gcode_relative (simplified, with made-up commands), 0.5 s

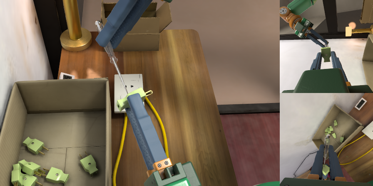R 443 -147 306, 57 23 -79, -64 -48 -61, 12. L 410 -46 262, 32 -90 31, 10 -30 -95, 25. Camera 423 257 642, -4 -66 -75, -100 5 1

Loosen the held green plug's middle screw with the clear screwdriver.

T1 G91 G1 X-1.9 Y3.7 Z-1.9 A0.1 B0.1 C0.5 S0.3
T2 G91 G1 X-0.1 Y0.2 Z-0.1 A-26.3 B40.4 C-26.7 S0.0
